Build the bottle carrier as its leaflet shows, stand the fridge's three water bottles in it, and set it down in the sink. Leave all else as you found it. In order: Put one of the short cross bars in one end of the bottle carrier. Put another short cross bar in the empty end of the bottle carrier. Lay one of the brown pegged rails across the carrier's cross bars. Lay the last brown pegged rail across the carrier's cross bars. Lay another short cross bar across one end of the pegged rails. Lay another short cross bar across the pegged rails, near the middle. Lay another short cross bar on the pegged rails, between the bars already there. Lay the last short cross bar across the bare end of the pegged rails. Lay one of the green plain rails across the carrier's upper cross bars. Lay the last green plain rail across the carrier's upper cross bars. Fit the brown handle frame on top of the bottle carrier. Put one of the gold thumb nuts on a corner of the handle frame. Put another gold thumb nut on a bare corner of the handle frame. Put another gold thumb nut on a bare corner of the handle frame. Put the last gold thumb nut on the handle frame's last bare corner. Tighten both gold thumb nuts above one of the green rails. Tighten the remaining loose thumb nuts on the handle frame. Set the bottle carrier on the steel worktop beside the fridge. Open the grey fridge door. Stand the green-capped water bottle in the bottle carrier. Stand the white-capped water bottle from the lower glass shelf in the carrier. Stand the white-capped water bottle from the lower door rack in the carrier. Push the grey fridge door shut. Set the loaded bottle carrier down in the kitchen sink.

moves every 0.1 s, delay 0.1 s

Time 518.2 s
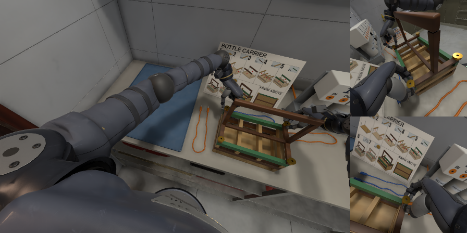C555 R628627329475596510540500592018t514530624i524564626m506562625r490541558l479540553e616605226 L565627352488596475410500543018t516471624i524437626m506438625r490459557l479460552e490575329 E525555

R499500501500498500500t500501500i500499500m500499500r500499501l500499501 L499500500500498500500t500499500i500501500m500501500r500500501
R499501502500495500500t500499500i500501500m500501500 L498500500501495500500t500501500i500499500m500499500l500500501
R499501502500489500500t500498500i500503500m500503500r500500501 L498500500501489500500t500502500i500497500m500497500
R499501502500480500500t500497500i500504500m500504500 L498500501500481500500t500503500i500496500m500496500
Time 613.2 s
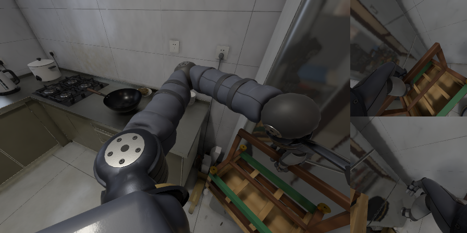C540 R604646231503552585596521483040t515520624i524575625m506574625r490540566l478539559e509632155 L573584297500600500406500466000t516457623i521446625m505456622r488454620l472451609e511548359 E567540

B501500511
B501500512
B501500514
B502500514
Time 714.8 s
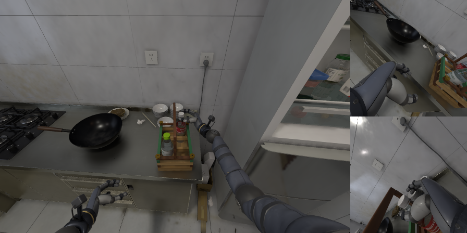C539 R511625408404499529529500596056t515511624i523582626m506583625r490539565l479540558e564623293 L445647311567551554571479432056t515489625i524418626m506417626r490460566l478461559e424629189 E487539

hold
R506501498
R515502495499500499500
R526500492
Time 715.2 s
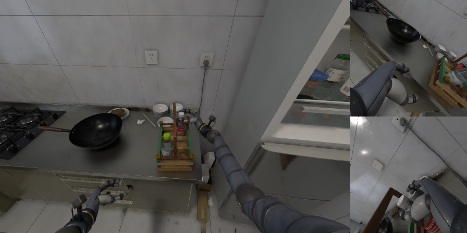C539 R513625408404499529529500596056t515511624i523582626m506583625r490540566l478540559e565623293 L445647311567551554571479432056t515489625i524418626m506417626r490460566l478461559e424629189 E487539

R532495490
R529477491
R519458494
R509444497
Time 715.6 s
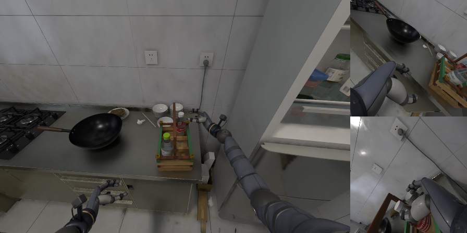C539 R525619404404500529529500596056t515511624i523582626m506583625r490540566l478540559e576624289 L444647311567551554571479432056t515489625i524418626m506417626r490460566l478461559e423629189 E487539

R502438499e546468513
R500435499e542463516
R502436498500501501500e527471513
R506443492500504501500e507493503
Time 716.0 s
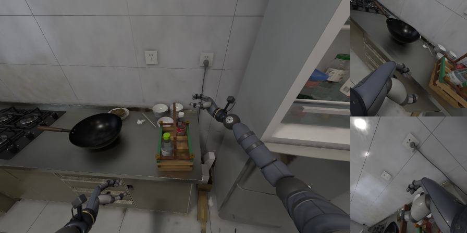C539 R526593404404501529529500596056t515511624i523582626m506583625r490540566l478540559e594612294 L444647311567551554571479432056t515489625i524418626m506417626r490460566l478461559e423629189 E487539

R512453486500508501500e488515492
R518462482500512500500e481523488
R526464475500517500500e479525484
R534464468500522500500
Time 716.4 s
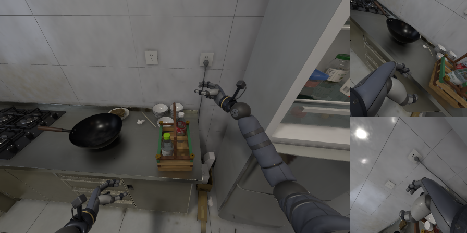C539 R532573398409501542542500591056t515511624i523582626m506583625r490540566l478540559e592614292 L445647311567551554571479432056t515489625i524418626m506417626r490460566l478461559e424629189 E487539

R539464463500524501500
R539463462500525501500
R537464463500525500500
R536464464500525500500
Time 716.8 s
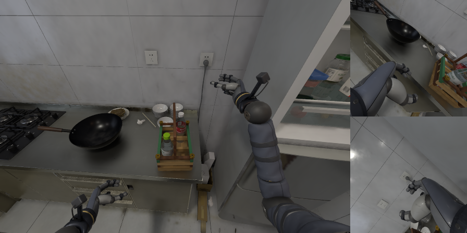C539 R549558384429500571571500571056t515511624i523582626m506583625r490540566l478540559e583623287 L445647312567551554571479432056t515489625i524418626m506417626r490460566l478461559e423629189 E487539

R536464465500525500500e492492516
R536463465500524500500e497485523
R536463464500524500500e500479528
R536463465500524500500e502473531
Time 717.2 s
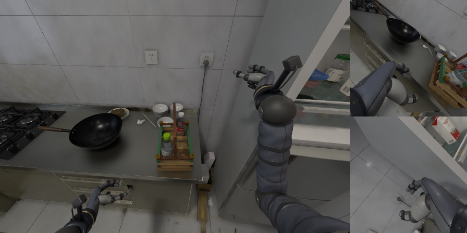C539 R566542369459500591591500541056t515511624i523582626m506583625r490540566l478540559e580620292 L445647311567551554571479432056t515489625i524418626m506417626r490460566l478461559e424629189 E487539

R535464466499525500500e506467533
R533466468499524500500e510463531
R522477479499516500500
R509491492
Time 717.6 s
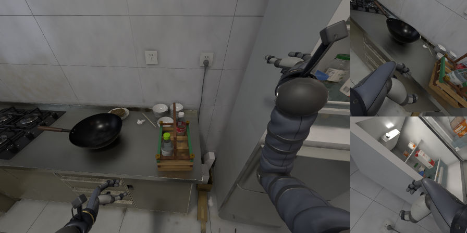C539 R582528355492499600600501508056t515511624i523582626m506583625r490540566l478540559e582608305 L445647311567551554571479432056t515489625i524418626m506417626r490460566l478461559e424629189 E487539

R501499500
hold
hold
hold
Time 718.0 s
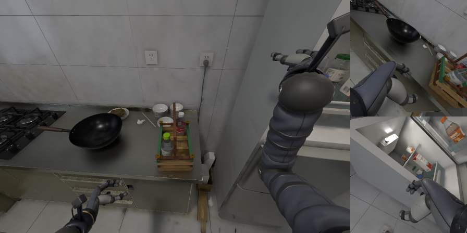C539 R583527354494500600600501506056t515511624i523582626m506583625r490540566l478540559e583604307 L445647311567551554571479432056t515489625i524418626m506417626r490460566l478461559e424629189 E487539

R499500501
hold
hold
hold
R516486485500511499500e493488512
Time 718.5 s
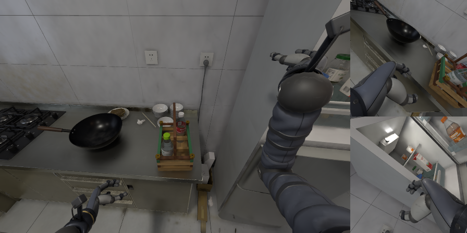C539 R583527355494500600600501506056t515511624i523582626m506583625r490540566l478540559e583604307 L445647311567551554571479432056t515489625i524418626m506417626r490460566l478461559e424629189 E487539

R532474470500521499500e482477523
R538470463500526500500e472473527
R539473463500527500500e470475523
R540475463500528500500e471478519
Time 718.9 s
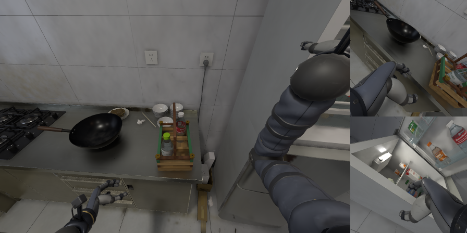C539 R597517343523500597597500477056t515511624i523582626m506583625r490540566l478540559e576597315 L445647311567551554571479432056t515489625i524418626m506417626r490460566l478461559e424629189 E487539

R542479462500529500500e476480514
R544482462500530500500e497483508
R545484462500530500500e520486502
R546485462500530500500e534488497
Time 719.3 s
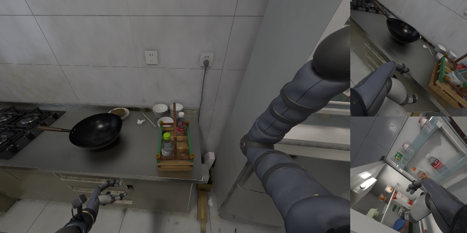C539 R616508326560500580580500440056t515511624i523582626m506583625r490540566l478540559e569588321 L445647311567551554571479432056t515489625i524418626m506417626r490460566l478461559e424629189 E487539

R546486462501530500500e537490494
R545486462501530500500e539491491
R545486463500530500500
R545486464500529500500
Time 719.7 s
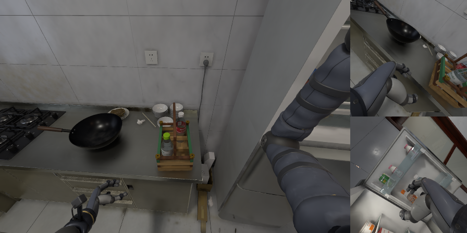C539 R636502309588500547547500412056t515511624i523582626m506583625r490540566l478540559e583583319 L444647311567551554571479432056t515489625i524418626m506417626r490460566l478461559e423629189 E487539

R546487464500529499500
R547487463500529499500
R546490464500528500500e539487478
R540507469500525500500
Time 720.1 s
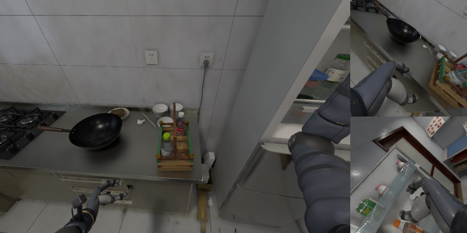C539 R657497292600500506506500400056t515511624i523582626m506583625r490540566l478540559e599579313 L445647311567551554571479432056t515489625i524418626m506417626r490460566l478461559e423629189 E487539

R532527475500520500500
R519545487500511500500
R506553496500504500500
R499544500
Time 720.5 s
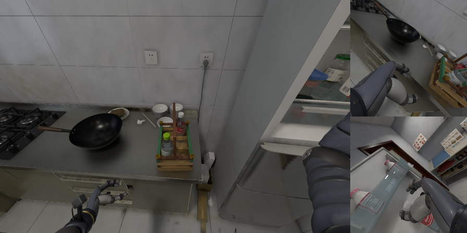C539 R668510283598500482482500402056t515511624i523582626m506583625r490540566l478540559e607585304 L444647312567552554571479432056t515489625i524418626m506417626r490460566l478461559e423629189 E487539

R498529500
R499514499
R500505500
hold
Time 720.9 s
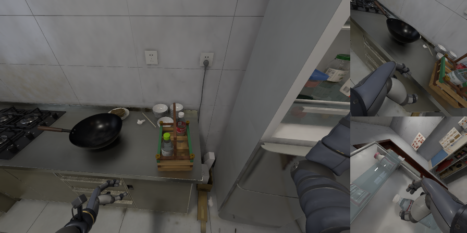C539 R668521282598500482482500402056t515511624i523582626m506583625r490540566l478540559e603597300 L445647311567551554571479432056t515489625i524418626m506417626r490460566l478461559e424629189 E487539

hold
hold
hold
hold
hold
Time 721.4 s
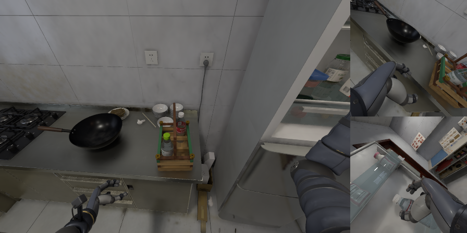C539 R668521283598500482482500402056t515511624i523582626m506583625r490540566l478540559e603597300 L445647311567551554571479432056t515489625i524418626m506417626r490460566l478461559e424629189 E487539

hold
R506500494t500505500i500496499m500495500
R514499488
R520499485t500501500i501500500m500500501
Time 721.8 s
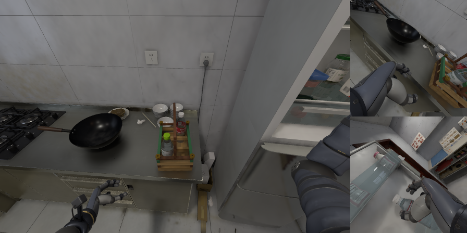C539 R670521281598500482482500402052t515514624i523580625m506580625r490540566l478540559e603597300 L445647311567551554571479432056t515489625i524418626m506417626r490460566l478461559e424629189 E487539

R524499484t500506500i500497500m500498500l501500499
R524499488t500501500i500498500l501499500
R522499493t500507500i500496500m500495499r500500499
R520500496t500499500i500500501m500499500r500500501
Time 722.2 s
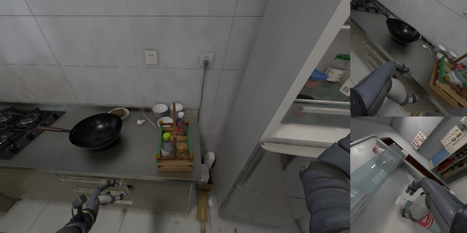C539 R680520276598500482482500402045t515517624i523577625m506577625r490540566l479539559e607595298 L444647311567551554571479432056t515489625i524418626m506417626r490460566l478461559e423629189 E487539

R516500497m500501500
R509500498i500501500
R503500499
hold
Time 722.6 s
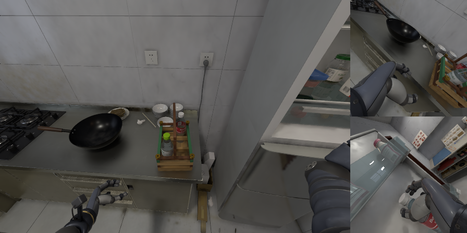C539 R685520274598500482482500402046t515517624i524577626m506577625r490540567l479539559e609593297 L444647311567551554571479432056t515489625i524418626m506417626r490460566l478461559e423629189 E487539

hold
Rt500505500i500495500m500495500
hold
Rt500505500i500495500m500495500
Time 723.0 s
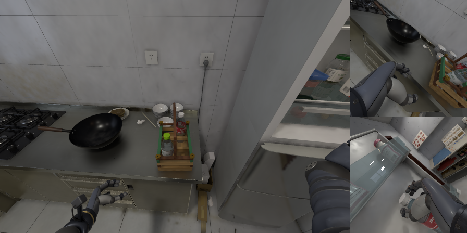C539 R685520274598500482482500402041t515519624i524575625m506575625r490540567l479539559e609593297 L445647311567551554571479432056t515489625i524418626m506417626r490460566l478461559e424629189 E487539

Rt500504500i500495500m500496500
Rt500503500i500495500m500496500
Rt500503500i500495500m500496500
Rt500504500i500499500m500496500
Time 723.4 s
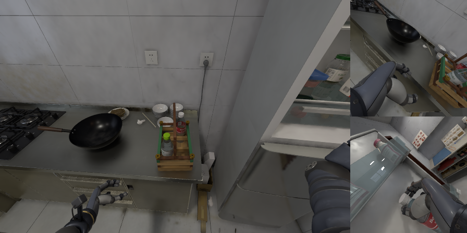C539 R685520274598500482482500402031t515524624i524569626m506569625r490540567l479539559e609593297 L445647311567551554571479432056t515489625i524418626m506417626r490460566l478461559e424629189 E487539

Rt500499500m500496500
Rm500496500
Rt500505499i500496499m500499499r500500499
Rt501514497i499492498m500496498r500500497l500501498
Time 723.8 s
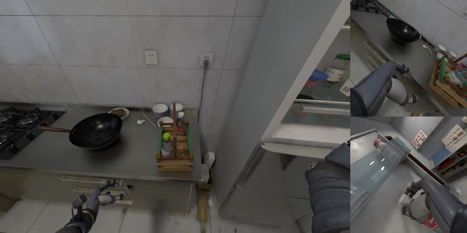C539 R685520274598500482482500402030t515523624i524569626m506566625r490540567l479539559e609593297 L445647311567551554571479432056t515489625i524418626m506417626r490460566l478461559e424629189 E487539

Rt502520495i499490498m500493497l500500497
Rm500492497r500500497l501500497
Rt502513497i499491498m500493498r500500497l501500497
Rt503514496i499490497m499492497r500500497
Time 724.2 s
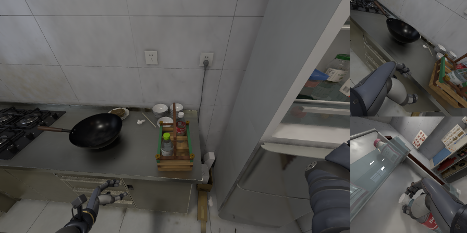C539 R685520274598500482482500402024t513528624i524567626m507565625r490540563l479539556e609593297 L444647311567551554571479432056t515489625i524418626m506417626r490460566l478461559e424629189 E487539

Rt504516496i498489497m499492497r500500497l500500498
Rt505519495i498489497m499491497r500500497l500500498
Rl500500498
R500497500r500501498l500501498
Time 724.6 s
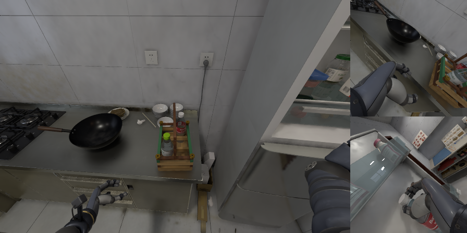C539 R685520274598500482482500402023t513527624i523567625m506565625r491540559l479539553e609593297 L445647311567551554571479432056t515489625i524418626m506417626r490460566l478461559e424629189 E487539

R500492500m500491496
R500484500
R499474499i499489497r499501499l500501499
R497468499
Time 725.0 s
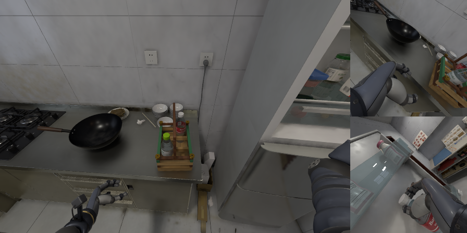C539 R686516275598500482482500402023t513527624i523567625m506564624r491541558l479540552e610591297 L444647311567552554571479432056t515489625i524418626m506417626r490460566l478461559e423629189 E487539

R497466498e515475498
R491472502t506519494m499493497r500501499l500501499
R479483507
R467492513
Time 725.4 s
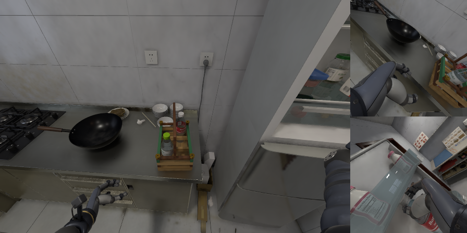C539 R683504275598500482482500402023t513527624i523566625m506564624r490542557l478542551e615581297 L444647311567552554571479432056t515489625i524418626m506417626r490460566l478461559e423629189 E487539

R459497516
R458498515
R461498513
R470499510
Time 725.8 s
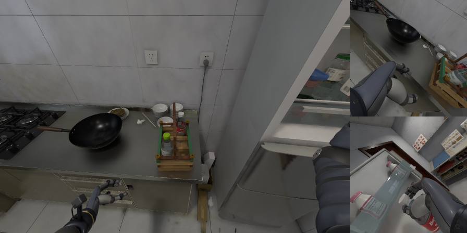C539 R667503281598500482482500402023t514527624i523566625m505564624r490542556l478542551e611582301 L444647311567552554571479432056t515489625i524418626m506417626r490460566l478461559e423629189 E487539

R480499506
R490499503
R496499501
hold
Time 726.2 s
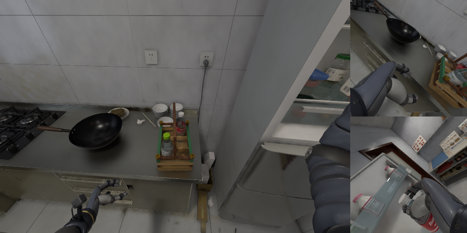C539 R660503284598500482482500402023t514527624i523567625m505564624r490542556l478542551e608583304 L444647311567552554571479432056t515489625i524418626m506417626r490460566l478461559e423629189 E487539

hold
hold
hold
R499498499t507519494i499488496m500494498r500501499
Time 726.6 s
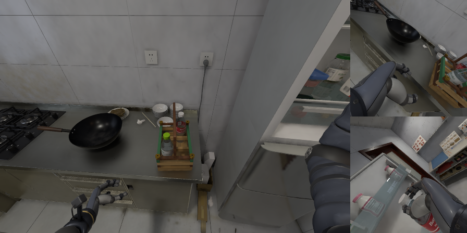C539 R660503284598500482482500402023t514527624i523567625m505564624r490542556l478542551e608583304 L444647311567552554571479432056t515489625i524418626m506417626r490460566l478461559e423629189 E487539

hold
hold
hold
hold
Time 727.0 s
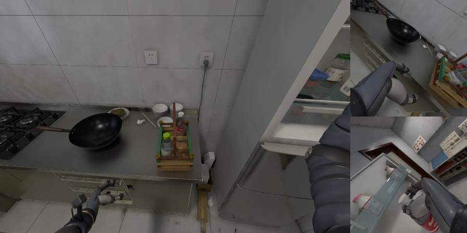C539 R660503284598500482482500402023t514527624i523567625m506564624r490543556l478542550e608583304 L444647311567552554571479432056t515489625i524418626m506417626r490460566l478461559e423629189 E487539

hold
hold
hold
hold
